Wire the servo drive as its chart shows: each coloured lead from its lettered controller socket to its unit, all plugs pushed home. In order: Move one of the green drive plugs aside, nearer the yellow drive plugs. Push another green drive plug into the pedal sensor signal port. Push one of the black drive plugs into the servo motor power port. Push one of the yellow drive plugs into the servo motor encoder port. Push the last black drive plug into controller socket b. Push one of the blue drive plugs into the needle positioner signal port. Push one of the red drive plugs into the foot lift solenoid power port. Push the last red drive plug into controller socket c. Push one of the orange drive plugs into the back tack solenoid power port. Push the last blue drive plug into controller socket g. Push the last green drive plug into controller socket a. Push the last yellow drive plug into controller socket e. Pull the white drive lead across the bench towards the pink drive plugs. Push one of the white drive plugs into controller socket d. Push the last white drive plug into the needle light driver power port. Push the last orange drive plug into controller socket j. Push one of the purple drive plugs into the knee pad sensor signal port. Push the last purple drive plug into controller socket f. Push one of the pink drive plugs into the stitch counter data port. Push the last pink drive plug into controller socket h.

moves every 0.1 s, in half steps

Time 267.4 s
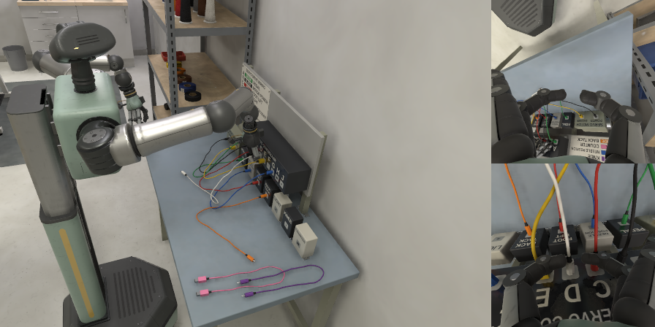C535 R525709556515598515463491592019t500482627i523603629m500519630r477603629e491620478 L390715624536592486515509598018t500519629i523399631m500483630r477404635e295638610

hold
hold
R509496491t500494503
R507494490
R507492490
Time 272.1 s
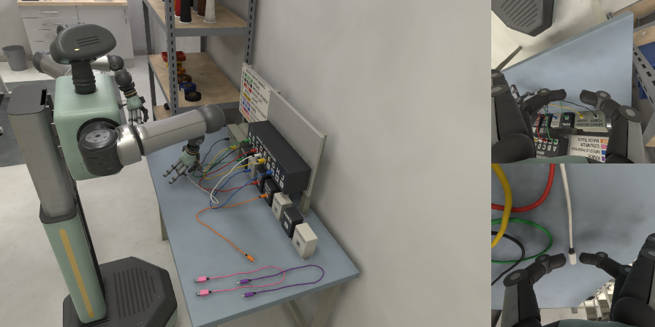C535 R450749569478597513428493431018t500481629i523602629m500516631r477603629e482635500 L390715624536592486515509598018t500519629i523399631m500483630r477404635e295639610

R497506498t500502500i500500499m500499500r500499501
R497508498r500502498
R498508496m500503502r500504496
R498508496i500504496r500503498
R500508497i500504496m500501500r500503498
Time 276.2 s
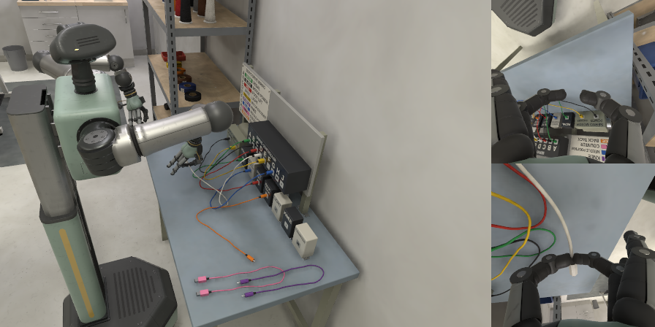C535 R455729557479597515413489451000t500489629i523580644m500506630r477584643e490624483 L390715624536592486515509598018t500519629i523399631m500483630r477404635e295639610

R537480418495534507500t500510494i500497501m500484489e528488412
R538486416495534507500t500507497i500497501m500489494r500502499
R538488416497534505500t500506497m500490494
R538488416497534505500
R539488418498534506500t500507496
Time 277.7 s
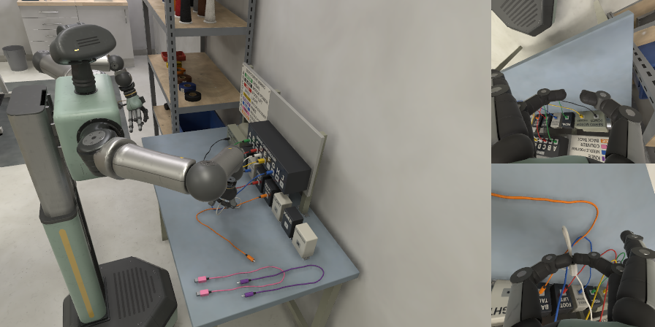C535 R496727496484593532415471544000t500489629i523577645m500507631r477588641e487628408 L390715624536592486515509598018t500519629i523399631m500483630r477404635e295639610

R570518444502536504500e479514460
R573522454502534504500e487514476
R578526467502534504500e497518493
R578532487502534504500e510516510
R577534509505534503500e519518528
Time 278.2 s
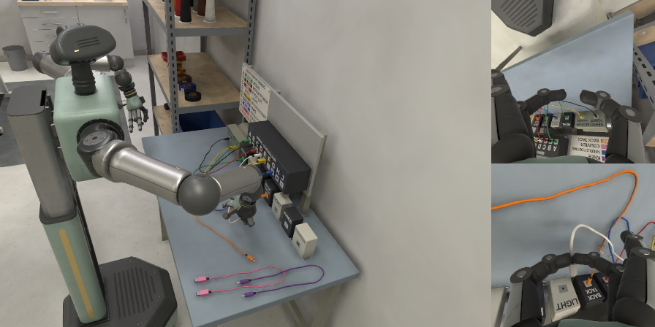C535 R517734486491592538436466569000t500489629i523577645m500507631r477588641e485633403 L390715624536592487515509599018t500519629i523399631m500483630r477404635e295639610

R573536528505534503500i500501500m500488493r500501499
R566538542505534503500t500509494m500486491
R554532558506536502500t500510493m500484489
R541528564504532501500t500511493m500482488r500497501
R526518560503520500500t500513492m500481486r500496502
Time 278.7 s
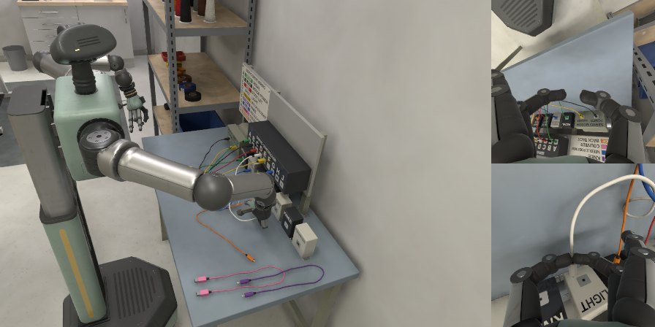C535 R534744498501590543462461584000t500489629i523578645m500506631r477588640e492641416 L390715624536592486515509599018t500519629i523399631m500483630r477404635e295639610

R513510551t500514490m500479484r500495503
R502504528501502498500t500512492i500499500m500481486r500494503
R499498509t500509495i500498501m500486491
Rt500507496m500489494
Rr500497501
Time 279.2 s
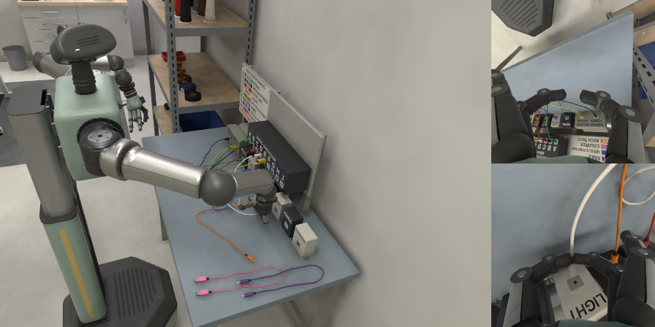C535 R536745505503590543465460585000t500489629i523577646m500506631r477580644e494643422 L390715624536592486515509598018t500519629i523399631m500483630r477404635e295639609

R500498497501500498500i500500499r500497501
R497500498503502495500i500501499m500489493
R497500498506504492500
R495498497505504489500
R495498497505504489500
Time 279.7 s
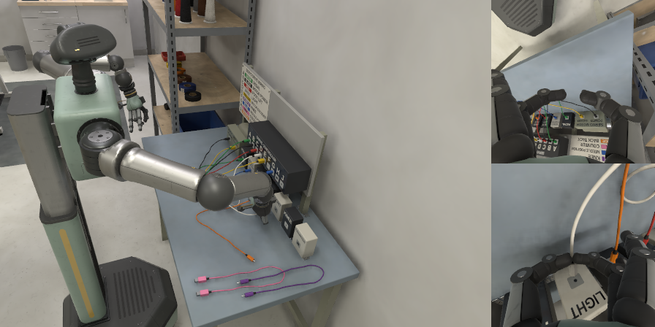C535 R536745505509588546465459584000t500489629i523577645m500506631r477577645e492644418 L390715624536592486515509598018t500519629i523399631m500483630r477404635e295639609

R494500498505504489500
R495500497505504489500
R497498498
hold
hold
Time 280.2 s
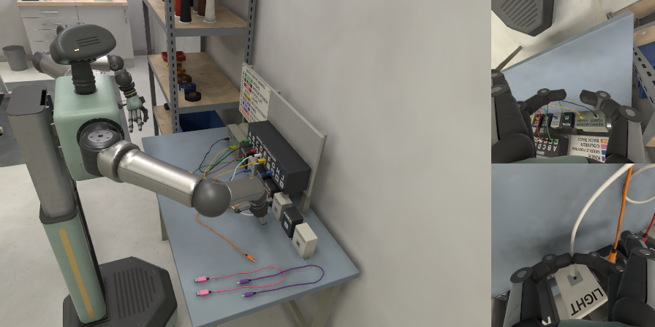C535 R535745505516586549464459584000t500489629i523577645m500506631r477577645e491645414 L390715624536592486515509599018t500519629i523399631m500483630r477404635e295639610

hold
R500498500500500503500
R503496500497498508500e509492519
R506496502495494511500
R508494503495494511500
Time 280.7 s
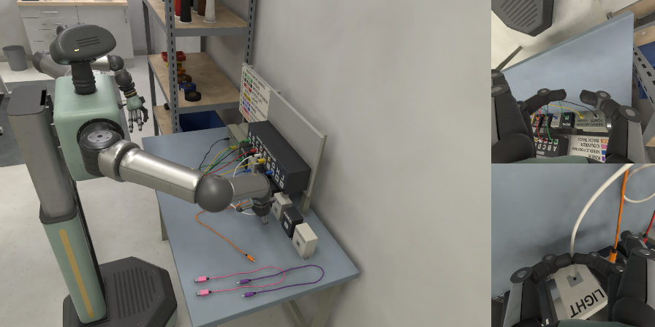C535 R536745505509588547465459584000t500489629i523577645m500506631r477577645e492643417 L390715624536592486515509599018t500519629i523399631m500483630r477404635e295639610

R506496502495494511500
R506494502495494511500
R507496500495494511500
R507496500495494511500
R508496503497496508500
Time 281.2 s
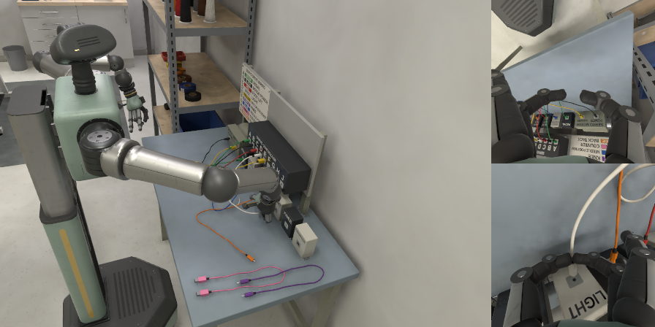C535 R538744506498590543464459584000t500489629i523577645m500506631r477577645e495642425 L390715624536592486515509599018t500519629i523399631m500483630r477404635e295639609

R508496503
R506498502
R507498500500500500500
R507498500
R507498500
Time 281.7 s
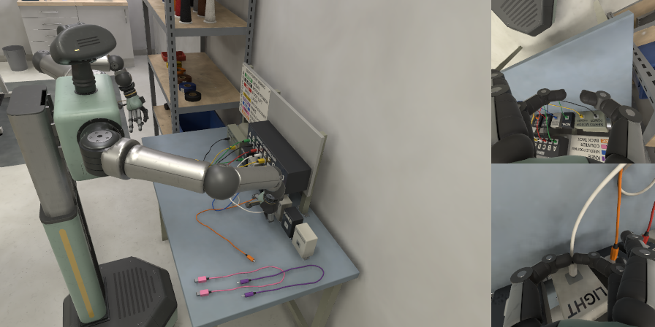C535 R540744507497590543464459584000t500489629i523577645m500506631r477577645e496642428 L390715624536592486515509599018t500519629i523399631m500483630r477404635e295639609

R506498502
R506498502
R506498502
R506498502
R509498501t500508495m500488492
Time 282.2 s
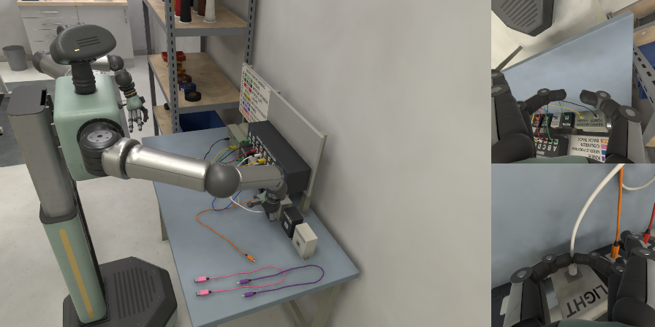C535 R542744508496590542464459584000t500489630i523577645m500507631r477577645e496643430 L390715624536592486515509598018t500519629i523399631m500483630r477404635e295639609

R510498503t500509494m500486491r500501500
R512498504t500511493m500484489
R515496506t500512492m500482487
R518496506t500513491m500480485
R520496507t500514490m500478484
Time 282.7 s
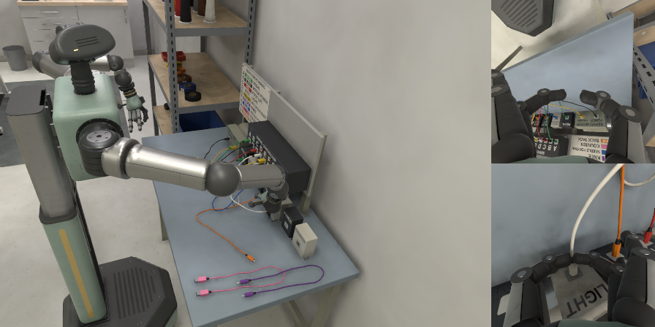C535 R544744508496591542465459584000t500489629i523577645m500507631r477578645e496643432 L390715624536592486515509598018t500519629i523399631m500483630r477404635e295639610

R523494506
R520496507
R524492507r500499500
R527492510
R530492509
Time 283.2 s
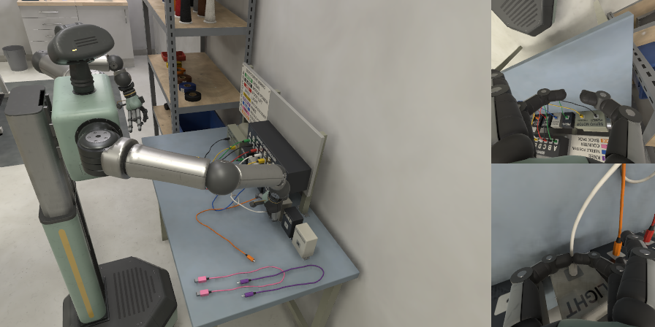C535 R544745509495591542465459584000t500489629i523577645m500507631r477577645e497644434 L389715624536592487515508598018t500519629i523399631m500483630r477404635e295639610

hold
R503502500500500500500
hold
hold
hold
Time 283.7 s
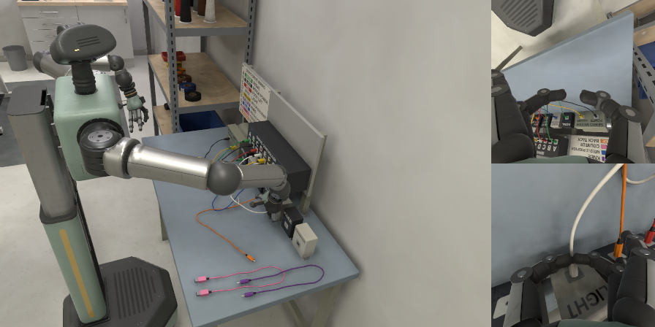C535 R544745509494591542465459584000t500490629i523577645m500507631r477577645e497644434 L390715624536592486515509599018t500519629i523399631m500483630r477404635e295639610

hold
hold
R498500499500500500500
hold
hold
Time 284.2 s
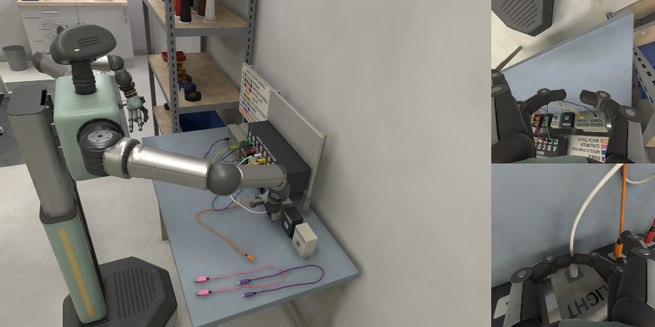C535 R544745509495591541465459584000t500490629i523577645m500506631r477577645e497644434 L390715624536592486515509599018t500519629i523399631m500483630r477404635e295639610

hold
R498498499
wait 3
Ri500501500m500479484r500501500
R501498498t500509493i500507497m500485489r500507497
R504496498t500500498i500517491m500498496r500516491
R506496499t500493500i500518489m500508499r500518490
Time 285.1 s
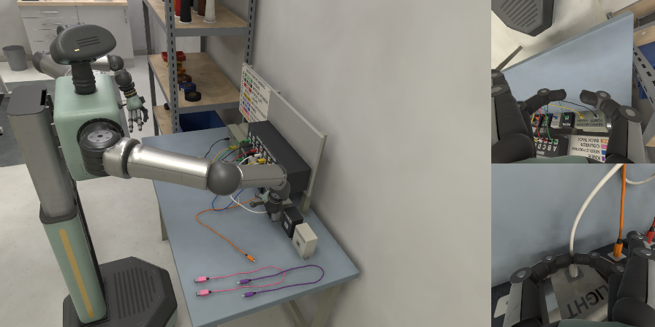C535 R544745508494591541465459584001t500489629i523588640m500507630r477587641e497644434 L390715624536592486515509598018t500519629i523399631m500483630r477404635e295639609

Rt500493501i500519487m500510500r500515490
Rt500493501i500511491m500510501r500512491
Rt500494501i500507494m500505501
Rt500498500m500501500r500505496
hold
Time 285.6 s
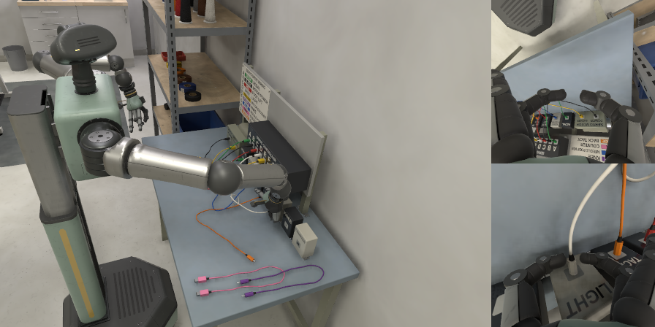C535 R545745509494591541465459584018t500481629i523602629m500517631r477602630e497644434 L390715624536592486515509598018t500519629i523399631m500483630r477404635e295639609

R498498496t500501500
hold
hold
R498496496
R498494496
R497490493
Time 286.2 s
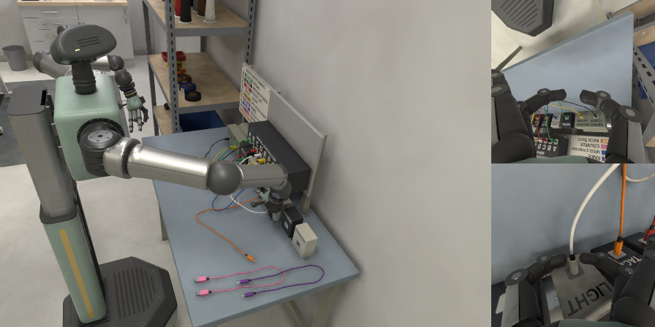C535 R545744508495591541465459584016t500482629i523602629m500516631r477603629e497643434 L390715624536592486515509598018t500519629i523399631m500483630r477404635e295639609

R498480486
R497468476501502498500
R494464461498512496500
R488466447495520497500
R489476440493528495500
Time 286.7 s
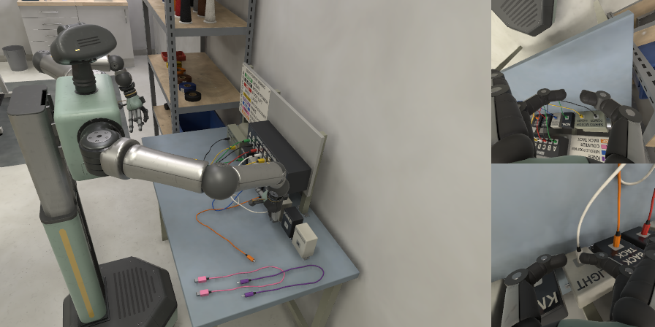C535 R543737500500592540471462588016t500482629i523602629m500516631r477603629e494639423 L390715624536592486515509598018t500519629i523399631m500483630r477404635e295639609

R488486442492532494500
R482492443491534496500
R477492446491534496500
R472494446491534496500e479488458
R471496447491532496500 Le500500503
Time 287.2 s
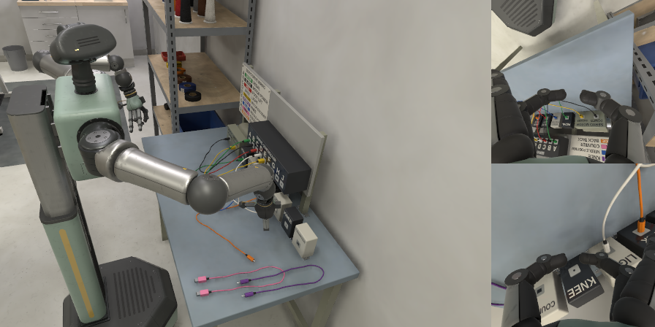C535 R539735485516594530499470595016t500482629i523602629m500516631r477603629e488637408 L390715624536592486515509598018t500519629i523399631m500483630r477404635e295639610

R471496447490532497500
R471498447488534499500e486496478
R472494450490534497500e487486481
R469500451488534499500e490496486
R469502451490534500500e490502486
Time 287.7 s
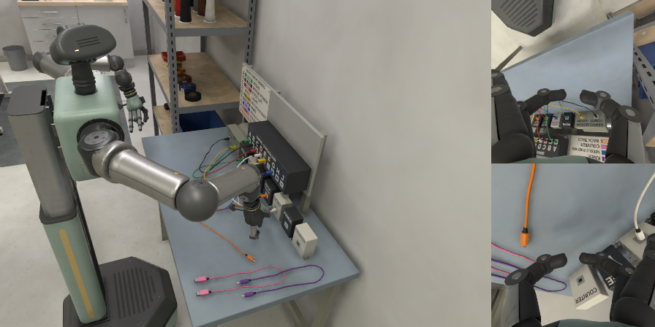C535 R531734470525596513530479593016t500482629i523602629m500516631r477603629e483636400 L390715624536592486515509598018t500519629i523399631m500483630r477404635e295639610

R471504452490532500500e493498490
R471514452489532502500
R473522456489534502500
R480532466489534502500
R486542478490530503500
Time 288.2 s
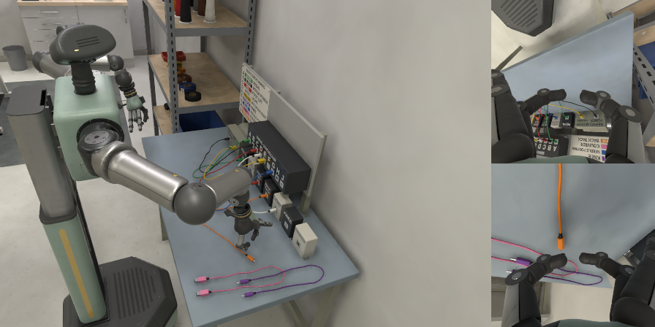C535 R524739458525597496558488581016t500482629i523602629m500516631r477603629e483637400 L390715624536592486515509599018t500519629i523399631m500483630r477404635e295639610

R494542491493520503500
R497538498496512502500
R498522499
hold
hold
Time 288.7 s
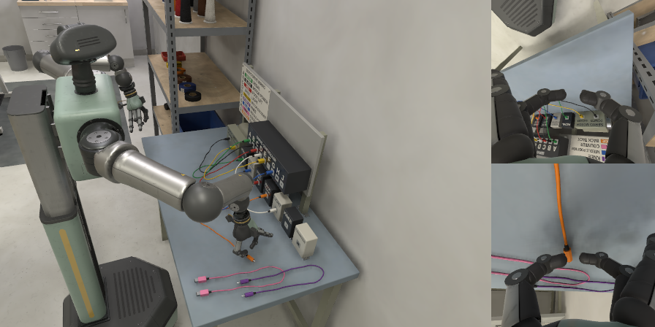C535 R523747457523597490566492574016t500482629i523602629m500516631r477603629e486640405 L390715624536592486515509598018t500519629i523399631m500483630r477404635e295639610

hold
R498498499
hold
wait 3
R498500499
R498504499
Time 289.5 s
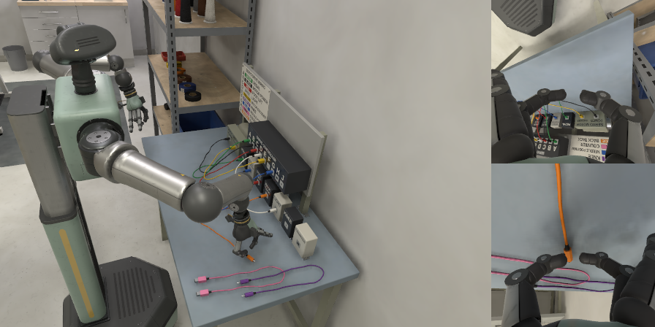C535 R523747457523597490566492574016t500482629i523602629m500516631r477603629e486640404 L390715624536592486515509598018t500519629i523399631m500483630r477404635e295639610

R497508498500498500500
R495508497
R497506498
R497506498
R497506498498498499500
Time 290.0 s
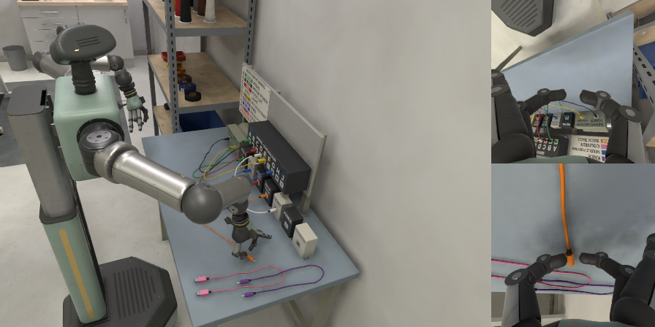C535 R523750457523597490566492575016t500482629i523602629m500516631r477603629e486641404 L390715624536592486515509598018t500519629i523399631m500483630r477404635e295639610

R497508498
R498510499
R498508499
R498508499
R500508500
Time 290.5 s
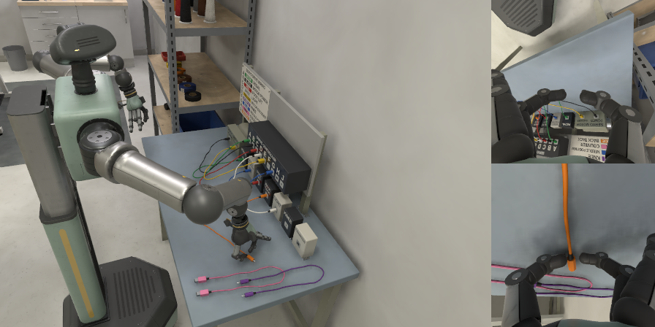C535 R522753456523597489565493576016t500482629i523602629m500516631r477603629e486643405 L390715624536592486515509598018t500519629i523399631m500483630r477404635e295639610

R500508500
R498508499
R498508499e504498505
R498498499
hold
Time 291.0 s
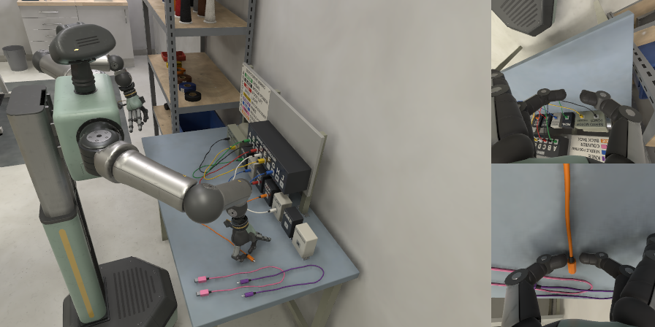C535 R522753456524597489565493576016t500483628i523602629m500516631r477603629e487642406 L390715624536592486515509598018t500519629i523399631m500483630r477404635e295639610

hold
hold
hold
hold
hold
Rt500502500m500497500
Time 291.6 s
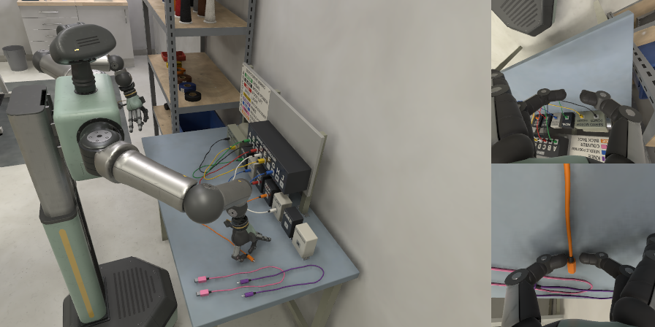C535 R522753456524597489565492576016t500483629i523602629m500516631r477603629e487642406 L390715624536592486515509598018t500519629i523399631m500483630r477404635e295639610

Rt500504500m500495500
Rt500504500m500495500
Rt500504500m500495500
Rt500504500m500495500
Rm500495500
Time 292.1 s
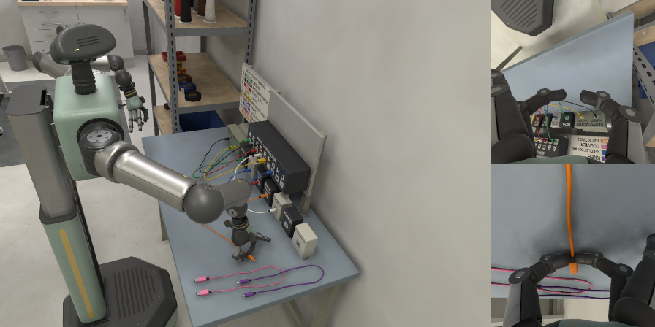C535 R522753456524597489565492576006t500487629i523602629m500510631r477603629e487642406 L390715624536592486515509598018t500519629i523399631m500483630r477404635e295639610

Rt500500499m500497498
Rt500505496i500496503m500490493r500498502
Rt500509493i500494505m500484488r500494505
Rt500509495i500494505m500487492r500492506
Rt500505498i500494505m500492496r500493506
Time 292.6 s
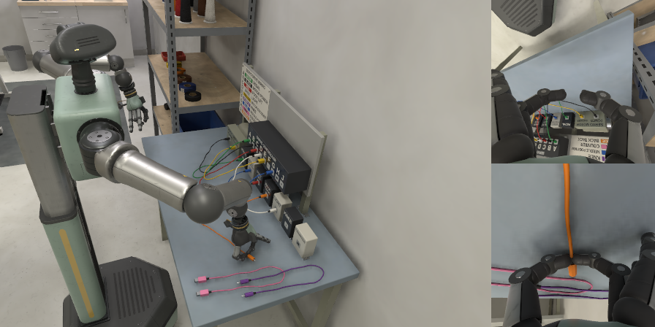C535 R522753456524597489565492576001t500488628i523597634m500507629r477596635e487642406 L390715624536592486515509598018t500519629i523399631m500483630r477404635e295639610

Rt500505498i500494505r500494505
Rt500506497i500493505m500491495r500493505
Ri500493504m500490494r500494504
Rt500508496i500493504m500488493
R498500499t500509495i500493504m500485491r500496502
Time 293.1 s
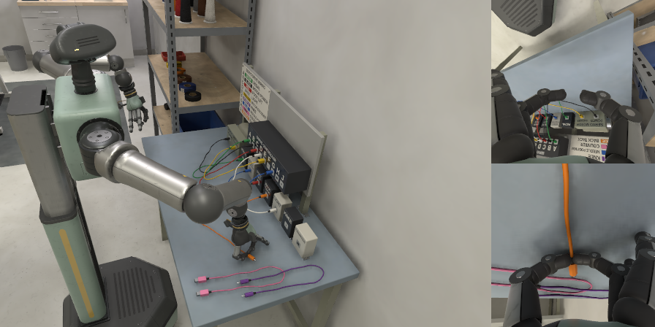C535 R523753457524597490565492576000t500489628i523592637m500507630r477589640e487642406 L390715624536592486515509598018t500519629i523399631m500483630r477404635e295639610

R498498499500500500500t500511493i500493504m500483488r500496502
R498480499t500513492m500481486r500495503
R498456499i500493504m500480486r500495503
R499436504501494498500i500494503
R499424512504486498500t500511493i500495503m500481487r500498501
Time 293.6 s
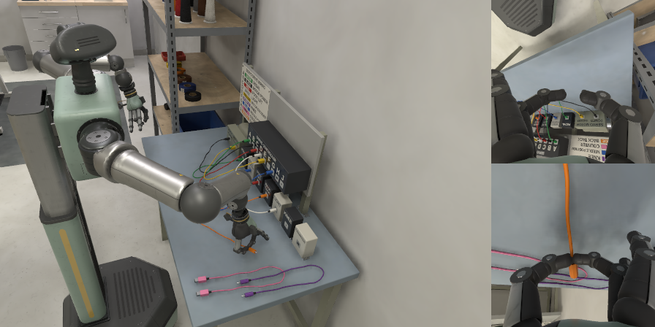C535 R522743457525596492562491578000t500490628i523583642m500507630r477582644e485639403 L390715624536592486515509598018t500519629i523399631m500483630r477404635e295639610

R499428519506476499500t500509494m500485490r500500499
R501434526508470499500t500507496i500499501m500488493r500502498
R501442533511466498500t500505498i500503498m500492496r500504498
R502446538511464498500t500503499i500507496m500495498r500507496
R501450543510466500500i500509495m500494497r500508495
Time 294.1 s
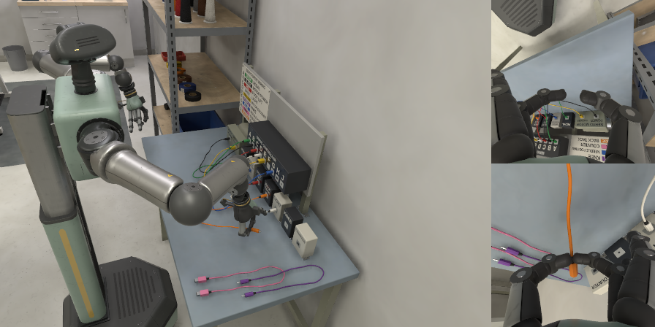C535 R523726467526596508536482592000t500489629i523585641m500507631r477586641e480634396 L390715624536592486515509598018t500519629i523399631m500483630r477404635e295639610

R502452548510466500500t500504498i500508495m500493496r500507496
R504454550512466501500t500505497m500492495
R501456550512466501500r500502499
R501458550510466503500t500506496i500501500m500491494
R503456551510464503500i500500501m500490494r500501499
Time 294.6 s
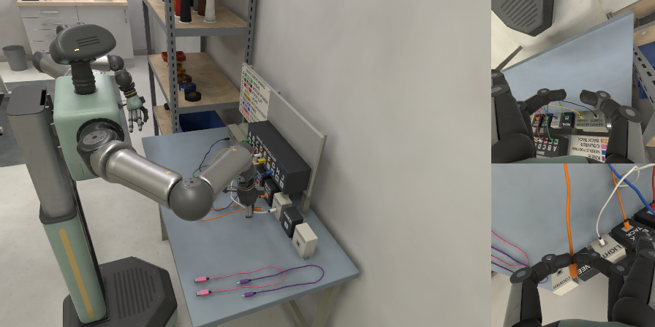C535 R524714481519595526505473596000t500489629i523592637m500507631r477592638e480631397 L390715624536592486515509599018t500519629i523399631m500483630r477404635e295639610

R506456553512466504500t500507496i500498501m500489493r500499500e512482521
R507460552511466505500e514478525
R513466554509466504500t500508495i500497501m500488492r500497502
R520474554509466504500
R533488550511466505500t500509495i500498502m500486491r500497502
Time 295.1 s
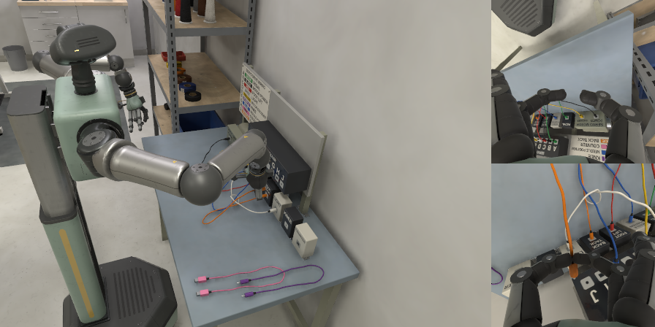C535 R528705497505592539475464590000t500489629i523589639m500507631r477590639e485627405 L390715624536592487515509599018t500519629i523399631m500483630r477404635e295639610

R541504542510468507500r500497502
R541518529507478505500t500509494i500497502m500485490r500496502
R538522520
R523516509501498498500t500510494i500497502m500483489r500497502
hold
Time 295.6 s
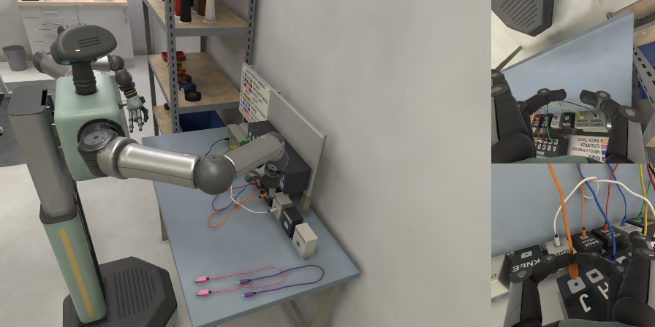C535 R537709503496591542465459584000t500490629i523586641m500507631r477586641e491628417 L390715624536592486515509599018t500519629i523399631m500483630r477404635e295639609

Rt500511493i500497502m500482488r500497502
Rt500512492m500481486
hold
R503498500499500504500t500513491i500497501m500480485r500498501
R506498502496498509500
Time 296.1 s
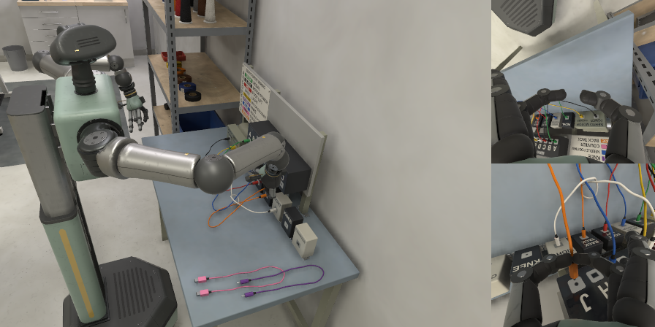C535 R538709503495591542465459584000t500490629i523582643m500507631r477583643e492628418 L390715624536592486515509599018t500519629i523399631m500483630r477404635e295639609

R508496503495496511500t500514491i500497501m500479484r500497501
R508494503496496509500i500497501
R506496502496498509500t500513491r500497501
R504496501496498512500t500511493i500499500m500482488
R506496502496496512500t500508495i500503499m500486491r500502499
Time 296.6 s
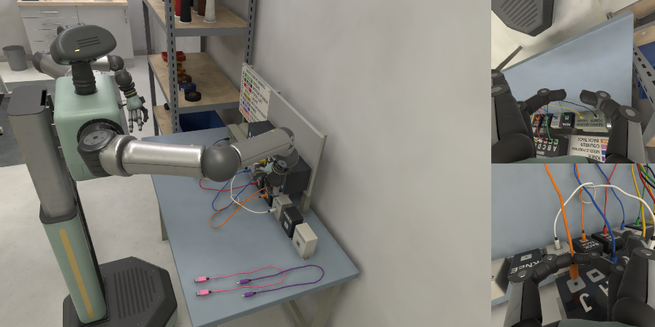C535 R540708504483591538467459585000t500490629i523578644m500507631r477579644e495627428 L390715624536592486515509599018t500519629i523399631m500483630r477404635e295639609

R506496502496496509500t500506497i500506498m500489494r500505498
R505496503497498505500t500504498i500509496m500493496r500508496
R506496502i500509495r500509495
R506498502t500505497i500507496m500492495r500508495
R507500500
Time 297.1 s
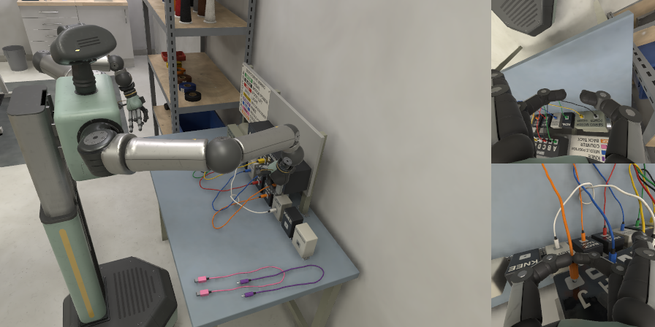C535 R541708505480591536467459585000t500490630i523589639m500507632r477589640e496626435 L390715624536592486515509598018t500519629i523399631m500483630r477404635e295639609

R507500500t500506496i500502498m500490494
R506498502
R504498501502502497500t500507496m500489493
R507498500504504491500t500507495i500499500m500488492r500499501
R508498499504506488500
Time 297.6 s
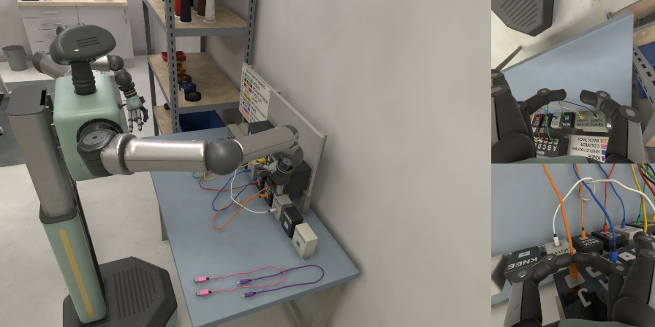C535 R543709506484591537467460585000t500490630i523590638m500507632r477591638e496626435 L390715624536592486515509598018t500519629i523399631m500483630r477404635e295639609

R510496500505506486500t500508494i500498502m500486491r500497502
R510496503507506487500
R512494504507506487500t500509494i500498502m500485490r500497502
R517494504505504489500t500510493i500497502m500484489r500497501
R518492506
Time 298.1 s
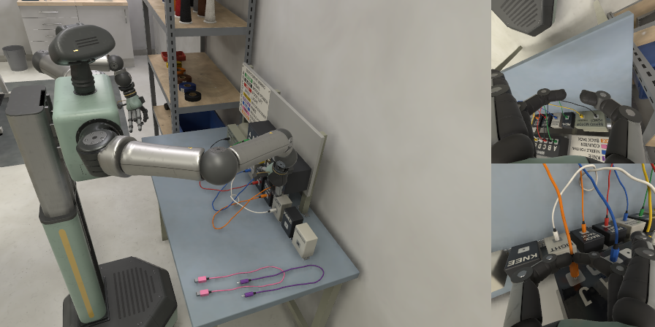C535 R543709506493591540467460585000t500489630i523588640m500507632r477587640e494628427 L390715624536592486515509598018t500519629i523399631m500483630r477404635e295639610

R523490506t500511492i500497501m500482487r500497501
R526490509
R530488509t500512492i500497502m500481486r500498502
R503502500500500500500
Rt500513491i500497502m500479485r500497502
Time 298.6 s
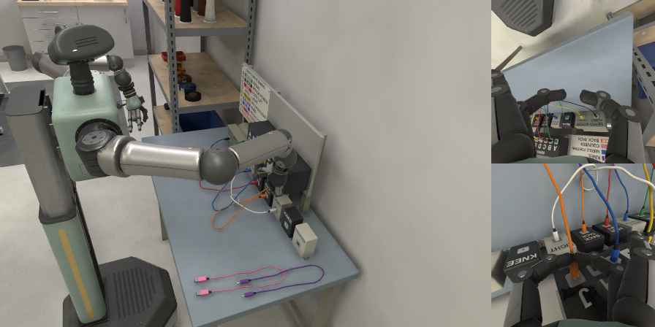C535 R543710506493591540467460585000t500490630i523584642m500507632r477584642e494629427 L390715624536592486515509598018t500519629i523399631m500483630r477404635e295639610

hold
Rt500514490i500497501m500478483r500497501
Ri500497501m500477482r500497501
hold
Rt500515490i500497501r500498501
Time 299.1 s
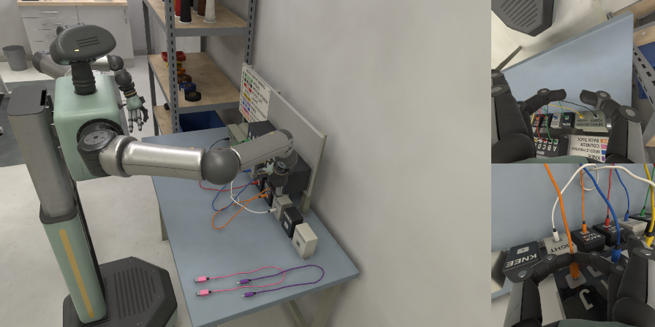C535 R543710506493591540467460585000t500490630i523580644m500507632r477580644e495629427 L390715624536592486515509599018t500519629i523399631m500483630r477404635e295639610

hold
R502492497
R502488497
R502488497502502497500
R502486497
